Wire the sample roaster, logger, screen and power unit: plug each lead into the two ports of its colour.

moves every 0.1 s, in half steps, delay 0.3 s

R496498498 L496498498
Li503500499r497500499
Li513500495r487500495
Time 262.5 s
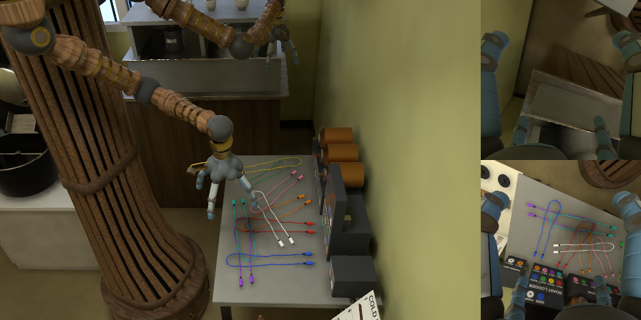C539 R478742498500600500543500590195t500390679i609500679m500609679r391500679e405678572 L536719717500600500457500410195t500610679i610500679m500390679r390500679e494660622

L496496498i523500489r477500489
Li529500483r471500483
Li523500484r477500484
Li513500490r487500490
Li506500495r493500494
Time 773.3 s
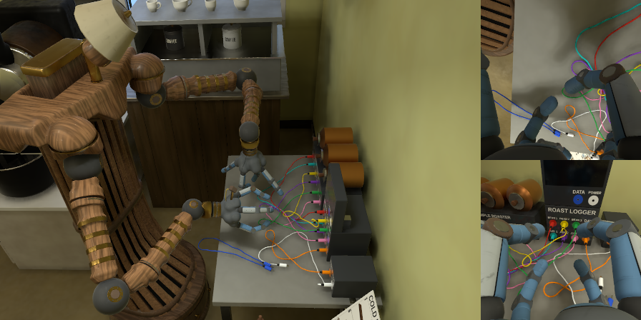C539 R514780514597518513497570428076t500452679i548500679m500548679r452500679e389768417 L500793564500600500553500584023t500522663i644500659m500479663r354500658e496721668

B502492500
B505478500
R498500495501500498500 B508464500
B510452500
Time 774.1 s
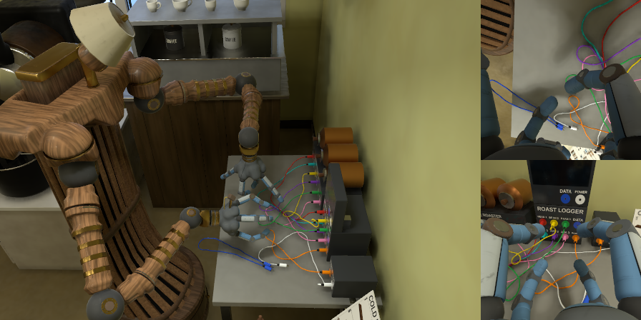C539 R513781500598518512497569428076t500452679i548500679m500548679r452500679e387769403 L499793550500600499554501584023t500522663i644500659m500479663r354500658e495721654

B506471500
B503486500
hold
hold
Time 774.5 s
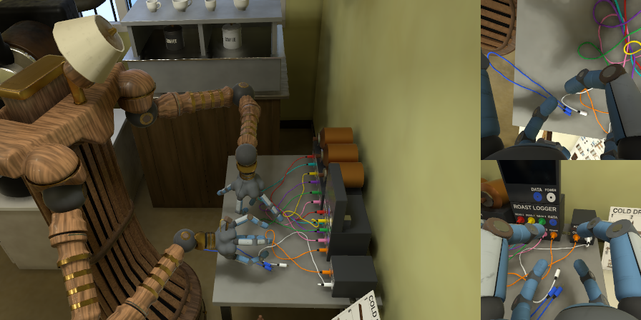C539 R511781476598518513497570429076t500452679i548500679m500548679r452500679e385769380 L497793526500600500554500584023t500522663i644500659m500479663r354500658e493721632

hold
hold
hold
hold
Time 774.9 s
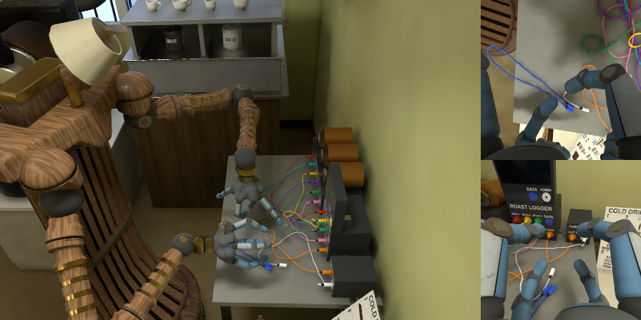C539 R510780474598518513497570428076t500452679i548500679m500548679r452500679e385769377 L497793524500600500554500584023t500522663i644500659m500479663r354500658e492721629

hold
hold
R509498500 L489504495
R517498496 L476510485
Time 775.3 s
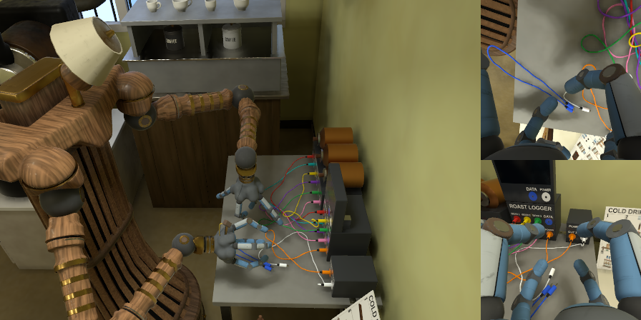C539 R510781473598518513497570428076t500452679i548500679m500548679r452500679e385769377 L497793524500600500554500584023t500522663i644500659m500479663r354500658e492721628

R512500497 L456518470
L439526459
L429534452
L428542454e515532441
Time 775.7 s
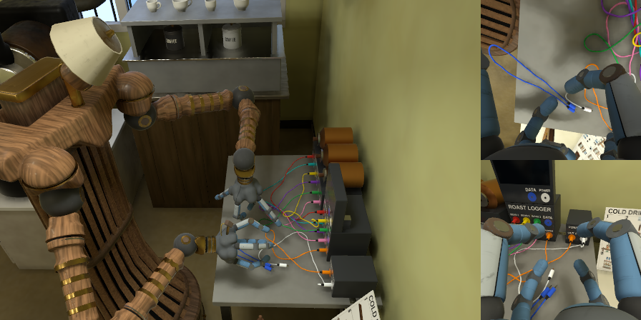C539 R512780473598518513497570428076t500452679i548500679m500548679r452500679e386768377 L494794522500600500554500584023t500522663i644500659m500479663r354500658e493722626

L439554460e510536448
L454560471e504538460
L474550484e499534478
L489532495
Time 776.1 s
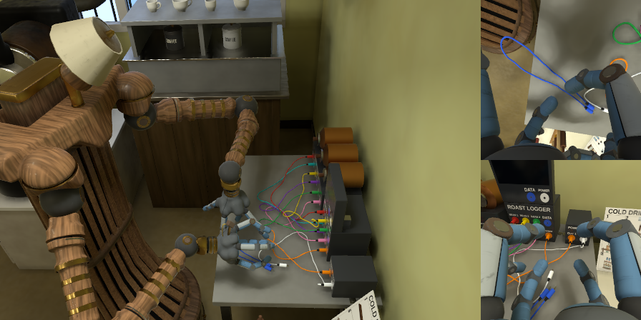C539 R513781473598518513497570428076t500452679i548500679m500548679r452500679e386768377 L481802512500600500554500584023t500522663i644500659m500479663r354500658e496728615

L497514501
hold
hold
hold
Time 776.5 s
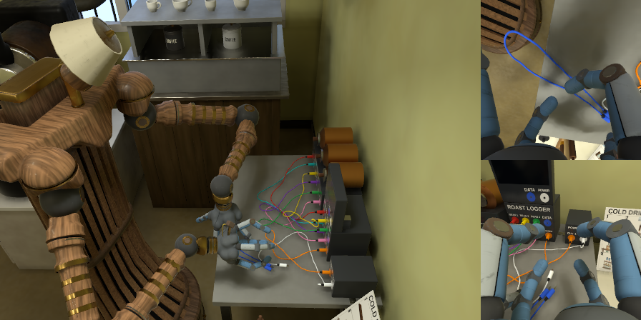C539 R513781473598518513497570428076t500452679i548500679m500548679r452500679e386768377 L474813508500600500554500584023t500522663i644500659m500479663r354500658e496735609

L496508505500506500500t500496500i502500498m500504500
L494518508500514500500t500498499i501500499m500503498r501500501
L494532513500528500500t500499500i502500498m500502500r500500499
L494542515500542500500t500499499m500502499r501500500
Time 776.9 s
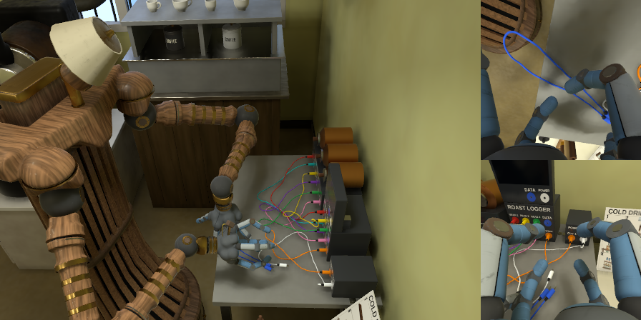C539 R513781473598518513497570428076t500452679i548500679m500548679r452500679e386768377 L474813508500600500554500584023t500522663i644500659m500479663r354500658e496735610

L494546513500540500500t500495497i500501500m500507496r505500504
L496542509500528500500t500500501i503500497m501500500r499500499
L496534505500514500500t500498499i501500499m500504498r501500502
L497526501t500501502i504500496m500498503r497500498
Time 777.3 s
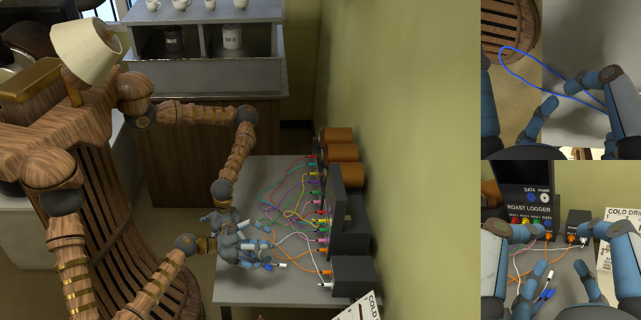C539 R513781473598518513497570428076t500452679i548500679m500548679r452500679e386768377 L473820510500600500570500571018t500519662i643500660m500482662r355500658e496736611

L497520501t500498499i503500497m500502499r500500501
L497514501t500495497i499500500m500507496r505500504
L497510501t500500501i505500496m500498501r499500499
Li505500496m500496503
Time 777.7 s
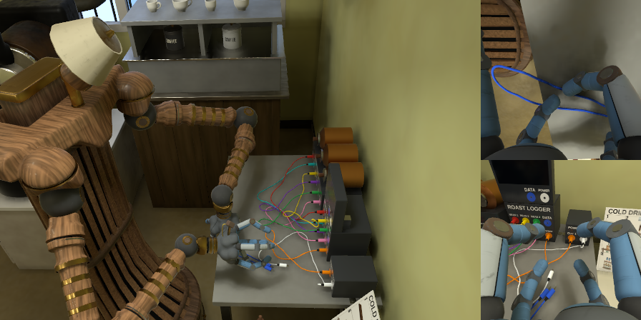C539 R513781473598518513497570428076t500452679i548500679m500548679r452500679e386768377 L473828511500600500579500561012t500517661i642500661m500485660r355500659e495739611

L499502502i505500496
Lt500503502i504500496
Lt500503502
Lt500503503i502500498m500497503
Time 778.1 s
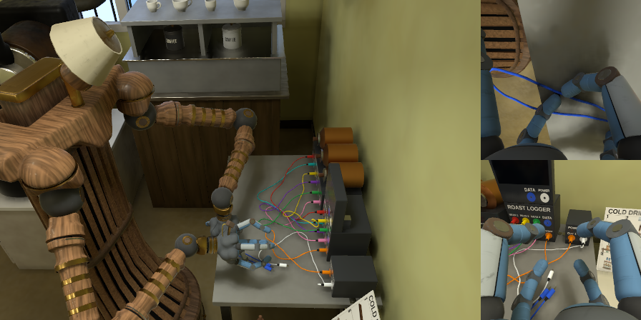C539 R513781473598518513497570428076t500452679i548500679m500548679r452500679e386768377 L473831511500600500579500562010t500515661i642500661m500485661r355500659e494740611

Lt500500502m500500502
Lt500497502m500503502
hold
Lt500496501m500504501
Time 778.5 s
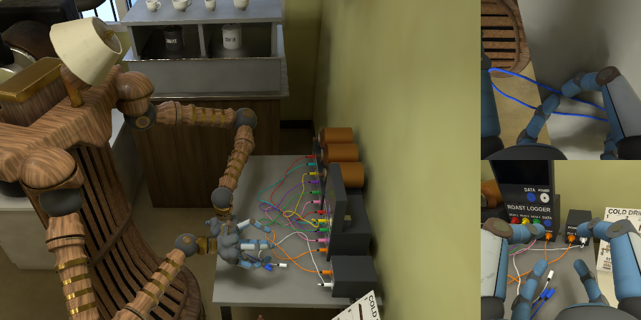C539 R513781473598518513497570428076t500452679i548500679m500548679r452500679e386768377 L473831511500600500579500562012t500516661i643500661m500484661r354500658e494740611

Lt500496501m500504501
Lt500496501m500504501
Lt500496501m500504501
L497504501t500496501m500505501
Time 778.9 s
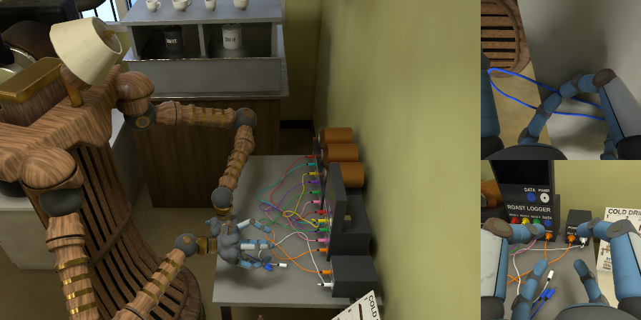C539 R513781473598518513497570428076t500452679i548500679m500548679r452500679e386768377 L473830512500600500579500562003t500511662i644500660m500489662r354500658e494740611

Lt500499500m500501500
L497506501t500490492i500500499m500515488r503500503
Lt500480482i497500502m500528472r507500506
Lt500474474i494500505m500536459
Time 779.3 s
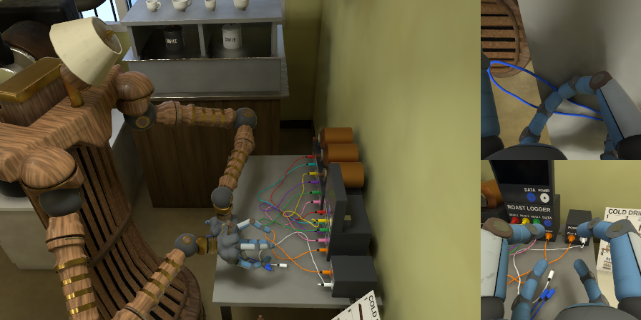C539 R513781473598518513497570428076t500452679i548500679m500548679r452500679e386768377 L473830511500600500579500562000t500508664i644500660m500491664r354500658e494740611

L499502502i494500505r508500506
L498492504t500476475i495500504r508500506e504488500
L500476509i496500503r508500506
L502452520500504500500i496500503r508500506
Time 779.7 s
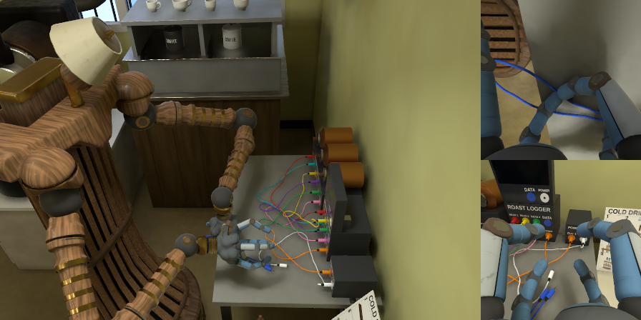C539 R513781473598518513497570428076t500452679i548500679m500548679r452500679e386768377 L473830511500600500579500562000t500506662i636500666m500491663r360500663e494740611

L502438536500506500500r508500505
L504452561500512500500i498500501r507500504
L509478580500516500500r505500503
L511494590500520500500r506500503
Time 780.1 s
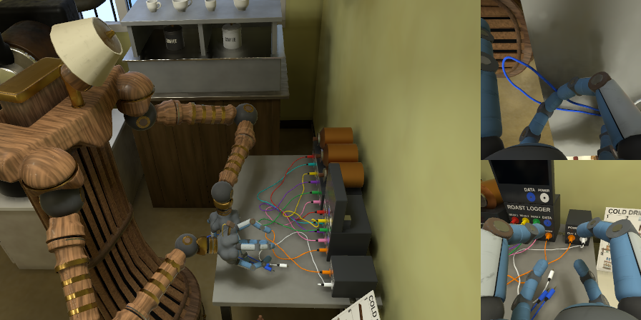C539 R513781472598518513497570428076t500452679i548500679m500548679r452500679e386768377 L474823514500600500580500560000t500506663i631500670m500491663r369500669e495736614

L512500592500522500500i497500502r506500503
L513504591502524501500i495500503e461462581
L511504590502522501500r504500502e458458578
L511508585502518501500i498500501r504500502
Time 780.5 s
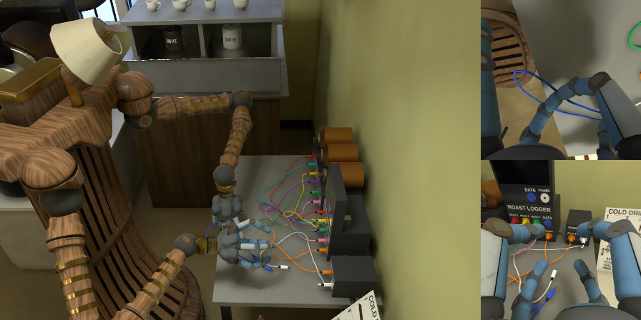C539 R513781473598518513497570428076t500452679i548500679m500548679r452500679e386768377 L476819532500600499587500549000t500506663i629500671m500491663r377500674e490728631

L507512579502516501500i498500501
L506512557500512500500
L502512536i498500501r502500500
L502506516501502498500i498500501
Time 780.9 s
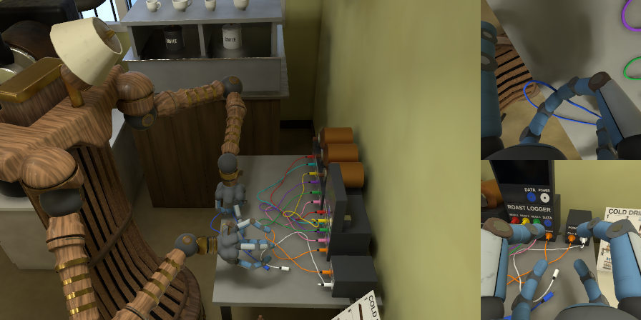C539 R513781473598518513497570428076t500452679i548500679m500548679r452500679e386768377 L479820551500600500594500535000t500506663i624500674m500491663r382500676e480720649

Lr501500500
Li498500501
hold
hold
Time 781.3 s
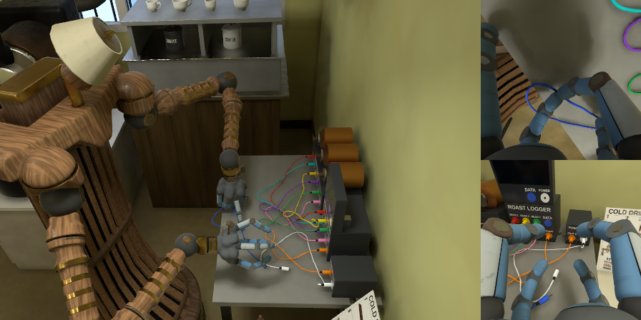C539 R513781473598518513497570428076t500452679i548500679m500548679r452500679e386768377 L479822558500600499595500531000t500506663i622500675m500491663r385500677e473718656

L501488503500496500500i498500500
L504476506500490500500
L514458513500482500500i498500501
L525450522500476500500i496500502
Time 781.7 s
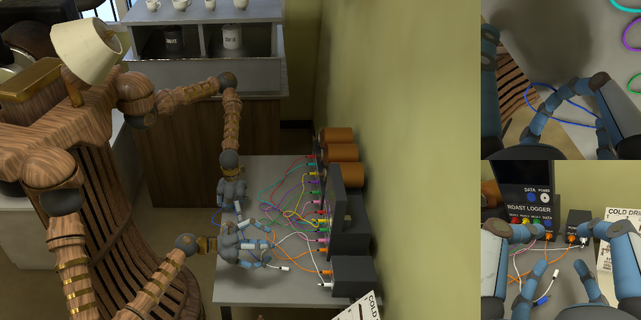C539 R513781473598518513497570428076t500452679i548500679m500548679r452500679e386768377 L479822558500600500595500531000t500506663i621500675m500491663r384500677e474718656

L539472536500474500500
L544504545500472500500i497500501
L531538535500472500500
L514560519500474500500e493542501
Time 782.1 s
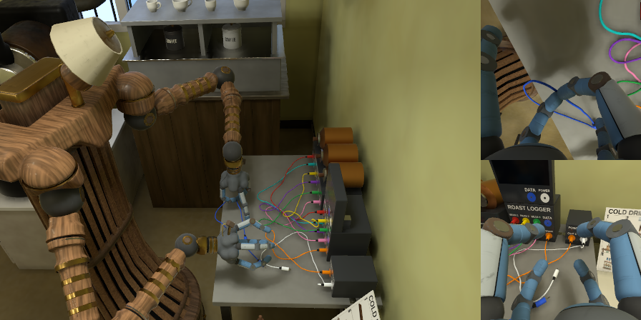C539 R513781473598518513497570428076t500452679i548500679m500548679r452500679e386768377 L484814562500600500590500544000t500506663i617500677m500491663r384500677e471713660

L503552508501482498500
L499532502501488498500
L496514500
hold
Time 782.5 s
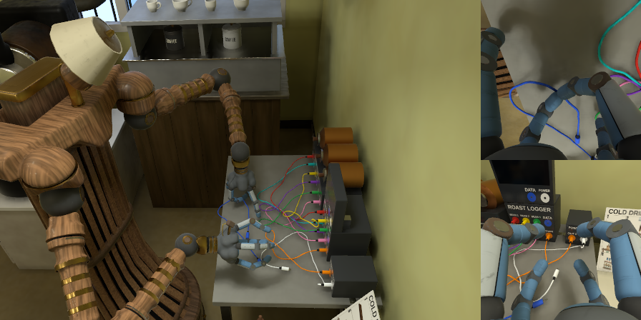C539 R513781473598518513497570428076t500452679i548500679m500548679r452500679e386768377 L490823568500600500579501561000t500506663i615500677m500491663r385500677e466718664

hold
L498498499
hold
hold
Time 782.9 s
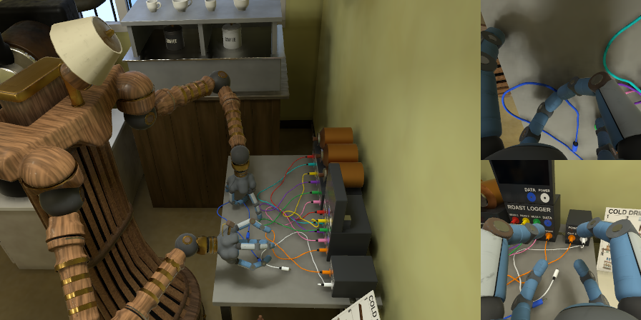C539 R513781473598518513497570428076t500452679i548500679m500548679r452500679e386768377 L490826569500600500577500564000t500506663i615500677m500491663r385500677e465721664

hold
L499498497
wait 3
L497494501500510500500
L496488505500522500500
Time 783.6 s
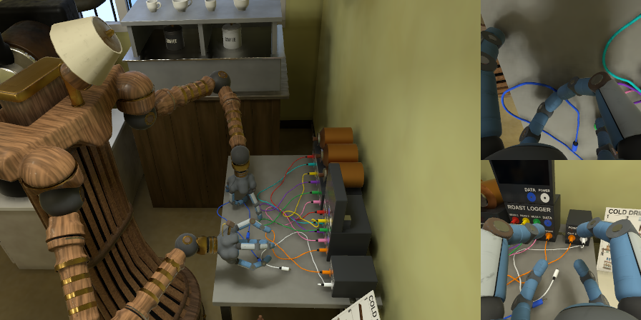C539 R513781473598518513497570428076t500452679i548500679m500548679r452500679e386768377 L490826568500600500577500564000t500506663i615500677m500491663r385500677e465721664

L494480508500536500500
L493474510500546500500
L496476509500540500500
L496484505500528500500
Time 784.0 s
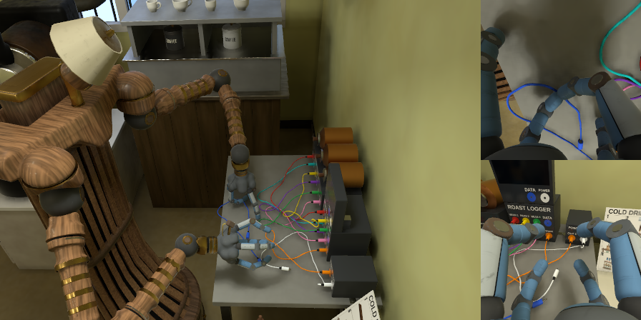C539 R513781473598518513497570428076t500452679i548500679m500548679r452500679e386768377 L490824569500600500584500555000t500506663i615500677m500491663r385500677e466719664

L497492503500514500500
hold
hold
hold
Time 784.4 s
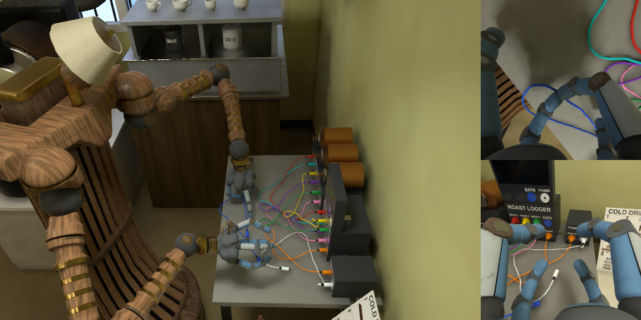C539 R513781473598518513497570428076t500452679i548500679m500548679r452500679e386768377 L489820571500600500595500531000t500506663i615500677m500491663r385500677e465712665

L498502510
L496504524
L494510545
L493514562
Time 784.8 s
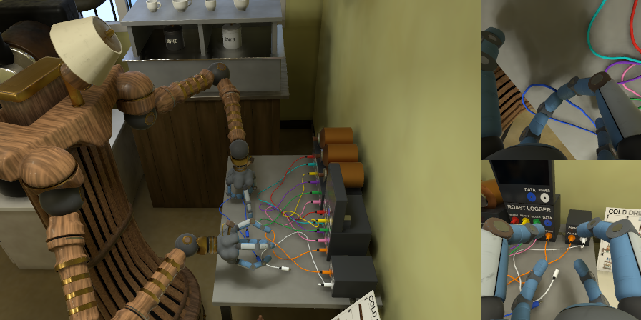C539 R513781473598518513497570428076t500452679i548500679m500548679r452500679e386768377 L489820571500600500595500531000t500506663i615500677m500491663r385500677e465711665

L491516570
L492516569e453486534
L493512551
L495506531
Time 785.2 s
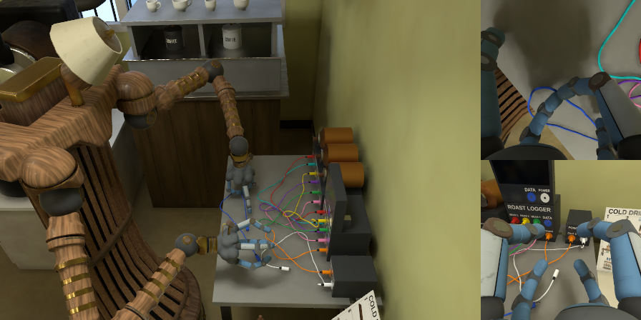C539 R513781473598518513497570428076t500452679i548500679m500548679r452500679e386768377 L488823582500600500595500531000t500506663i615500677m500491663r385500677e458710671

L496502514
hold
hold
hold
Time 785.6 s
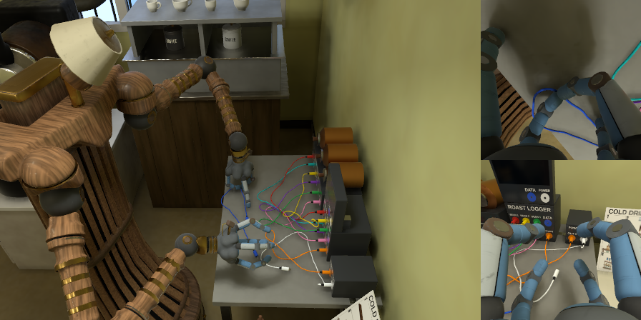C539 R513781473598518513497570428076t500452679i548500679m500548679r452500679e386768377 L487826592500600500595500531000t500506663i615500677m500491663r385500677e449708677

hold
hold
hold
hold
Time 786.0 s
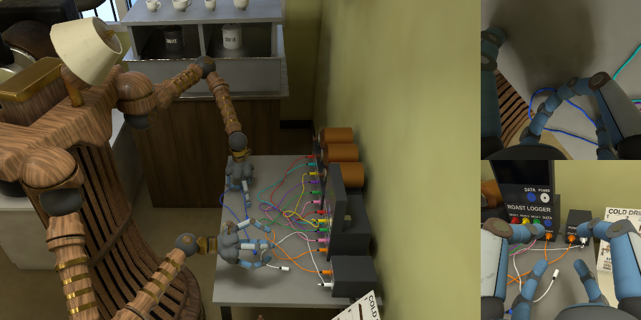C539 R513781473598518513497570428076t500452679i548500679m500548679r452500679e386768377 L487826592500600500595500531000t500506663i615500677m500491663r385500677e449708677

hold
Lt500479478i502500499m500533464r498500499
Lt500495490i513500493m500515482r487500493
Lt500516498i517500491m500489496r475500485
Lt500525501i522500486m500477500
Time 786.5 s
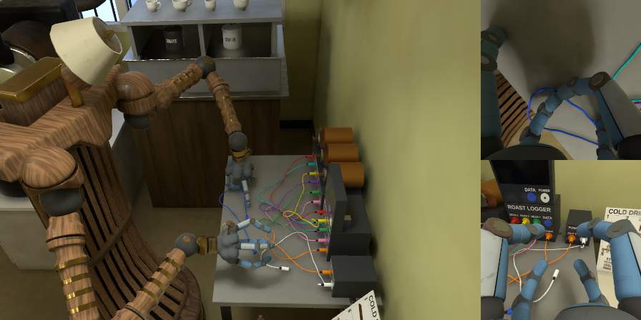C539 R513781473598518513497570428076t500452679i548500679m500548679r452500679e386768377 L487826592500600500595500531000t500506663i615500677m500491663r385500677e449708677

Lt500525503i519500487m500473503r485500489
Lt500513502i514500490m500483504r490500492
Lt500503500i508500494m500494502
hold
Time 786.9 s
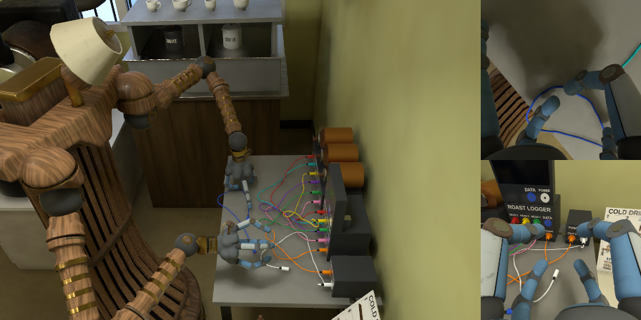C539 R513781473598518513497570428076t500452679i548500679m500548679r452500679e386768377 L487826592500600500595500531027t500525662i635500666m500479660r362500664e449708677

hold
Lm500501500
L498492499
L498482499
L498464495
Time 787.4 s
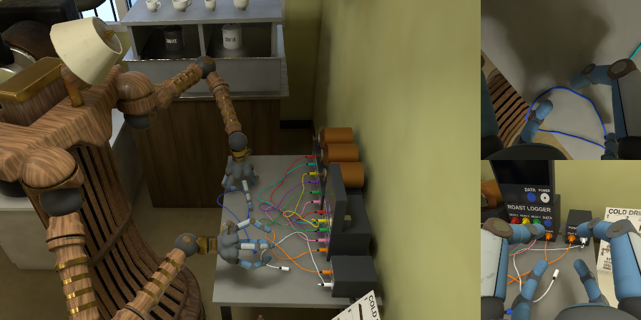C539 R513781473598518513497570428076t500452679i548500679m500548679r452500679e386768377 L487826592500600500595500531045t500532662i646500658m500468663r354500657e449708677

L498442484
L500438461500504500500
L502460429500506500500
L506484407502508501500
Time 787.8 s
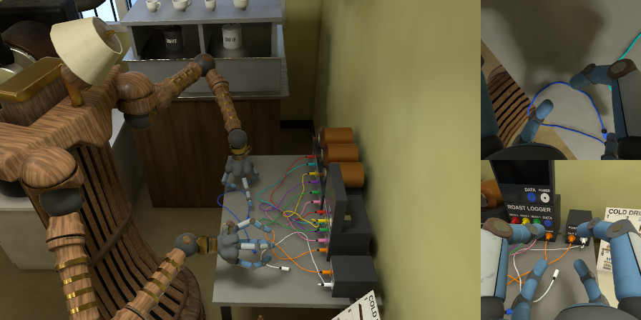C539 R513781473598518513497570428076t500452679i548500679m500548679r452500679e386768377 L487820592500600500595500531044t500532662i646500658m500468663r354500657e448705677

L508496401502510501500e590520432
L506498400500510500500e587516424
L505496402500510500500
L504496399498510499500
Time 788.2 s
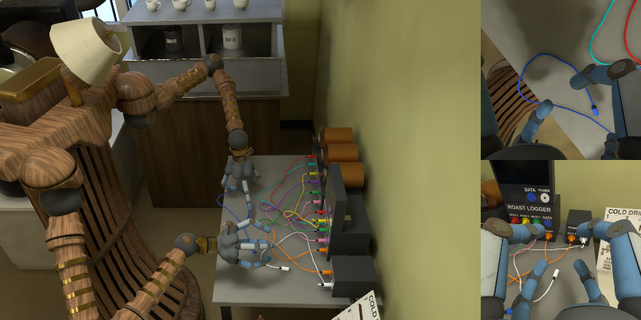C539 R513781473598518513497570428076t500452679i548500679m500548679r452500679e386768377 L489813576500600500597500526044t500532662i646500658m500468663r354500657e459703670

L504496399498510499500
L506496405500510500500
L507496409500508500500
L504498425e543512431
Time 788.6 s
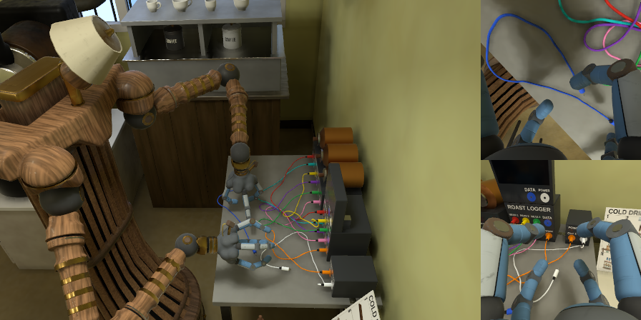C539 R513781473598518513497570428076t500452679i548500679m500548679r452500679e386768377 L491813554500600500598500519044t500532662i646500658m500468663r354500657e477707653

L501498448499502497500e529506449
L499498471e515504476
L500496491
hold
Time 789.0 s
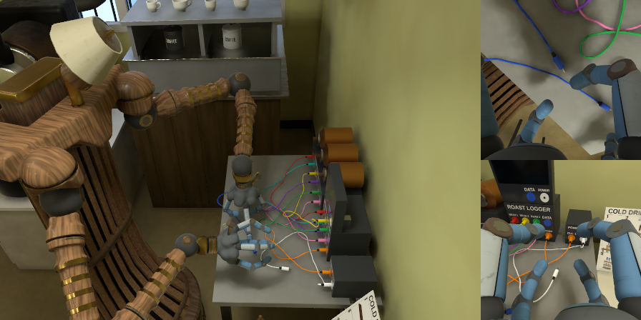C539 R513781473598518513497570428076t500452679i548500679m500548679r452500679e386768377 L492813536500600501599500514044t500532662i646500658m500468663r354500657e489710636

hold
hold
hold
L499506506500504500500m500502500
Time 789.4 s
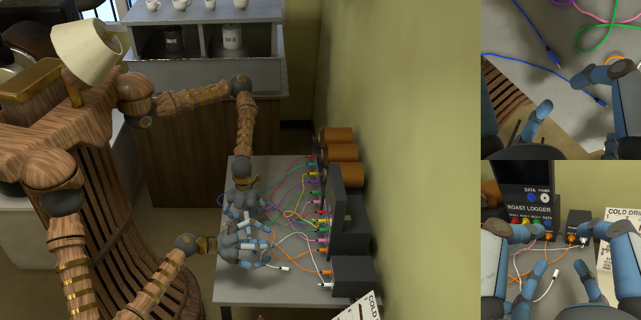C539 R513780473598518513497570428076t500452679i548500679m500548679r452500679e387769377 L493812534500600501599499514044t500532662i646500658m500468663r354500657e491710633

L503514514500510500500t500494500m500508500
L508530523499522502500t500490500m500510500
L511542529497532501500t500495500m500505500
L509546525498528499500t500495500m500505500
L504542517500518500500t500498499i499500500m500504498r501500501
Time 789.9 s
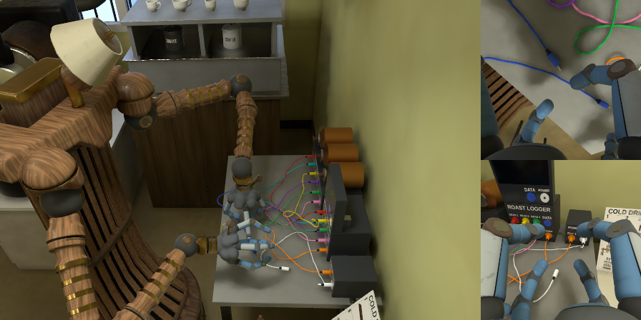C539 R513781473598518513497570428076t500452679i548500679m500548679r452500679e387769377 L493814535500600501599500510041t500531662i646500658m500470663r354500657e490711634

L499534508500508500500t500492495i496500503m500513491r505500505
L499524502t500500501i501500500m500501499r500500501e502510496
L498518499t500495497i498500502m500508495r503500503
L498514499t500502503i502500498m500494505r498500498
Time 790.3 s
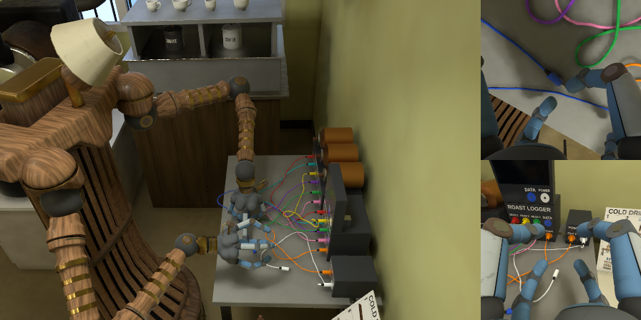C539 R513781473598518513497570428076t500452679i548500679m500548679r452500679e387769377 L495824540499600500600501491025t500523662i645500658m500478663r354500657e488715637

L498510499
L498504499
Lr496500497
L497500501
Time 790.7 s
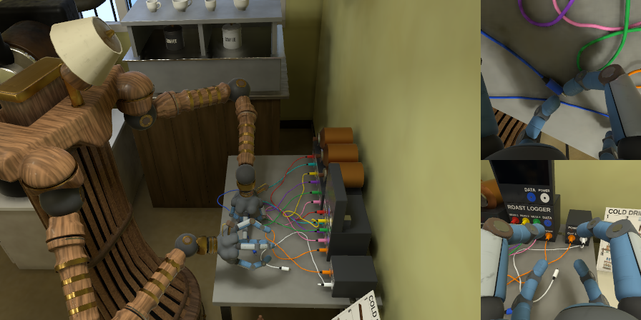C539 R513781473598518513497570428076t500452679i548500679m500548679r452500679e386768377 L495829541499600500599500490014t500519660i644500659m500485658r357500660e488717636

Lr498500498
hold
Lt500497500m500502500
Lt500495500m500505500
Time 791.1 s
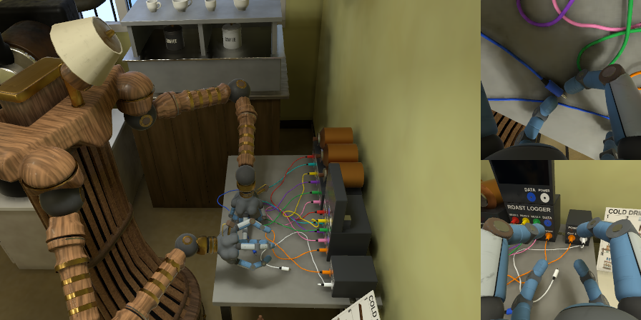C539 R513781473598518513497570428076t500452679i548500679m500548679r452500679e386768377 L495829541500600500599500490022t500521663i646500657m500479663r355500658e488718636

Lt500495500
Lt500495500m500505500
Lt500495500m500505500
Lt500495500m500505500
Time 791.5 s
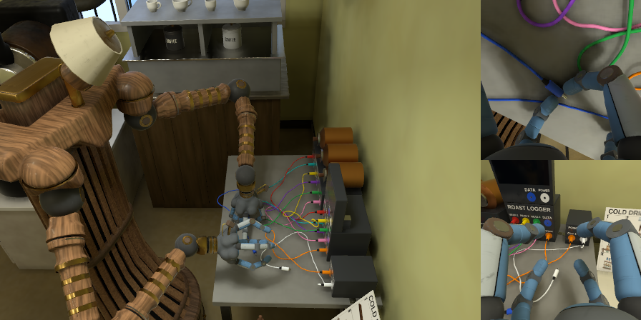C539 R513781473598518513497570428076t500452679i548500679m500548679r452500679e386768377 L495829541500600500599500490016t500518663i646500657m500482663r354500658e488718636

Lt500496497i499500501m500506495r501500501
Lt500487488i497500503m500520482r506500505
Lt500479479i495500505m500531467r507500506
Lt500477477i492500506m500533465r508500506
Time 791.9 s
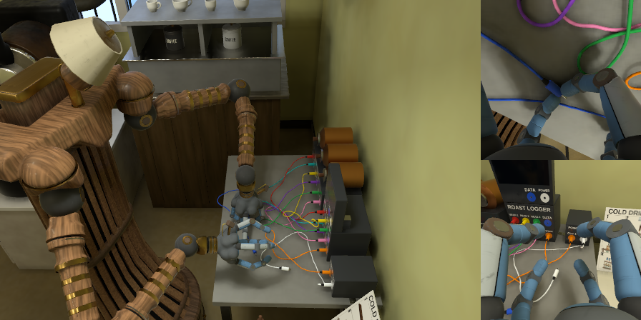C539 R513781473598518513497570428076t500452679i548500679m500548679r452500679e386768377 L495829541500600500599500490008t500513664i646500657m500485664r354500658e488718636

Lt500477478i492500506m500534465r508500506
Lt500478479i492500506r508500506
Lt500478479i492500505r508500505
L498494499i492500505r508500505
